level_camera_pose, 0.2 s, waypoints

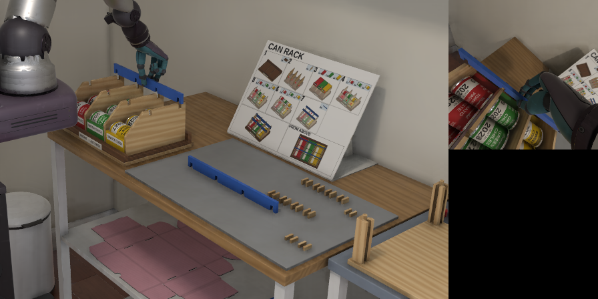R -200 683 2073, -10 99 -6, 68 11 73, 3, tips 16 39 125, 22 57 125, 5 55 123, -10 40 66, -21 39 60. Base. Camera 1662, 1 39 92, 100 -4 0
R450671768490599494568511573003t500500500i500500500m500500500r500500500l500500500 B500500500

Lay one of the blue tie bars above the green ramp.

R450672768490599494568511573000t500519493i499492497m500492496l500500501
